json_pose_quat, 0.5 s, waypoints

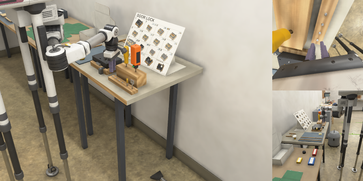R 454 -248 951, -1 1 -100, -86 -51 0, 18. Base. Camera -352 -1497 1691, 53 68 -51, 79 -62 0
{"arm": {"position": [0.454, -0.248, 0.951], "rotation": [0.001, -0.869, 0.495, 0.005], "gripper": 0.018}, "base": [0.000, 0.000, 0.000]}

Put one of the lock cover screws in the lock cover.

{"arm": {"position": [0.455, -0.249, 0.913], "rotation": [0.000, -0.869, 0.496, 0.004]}}
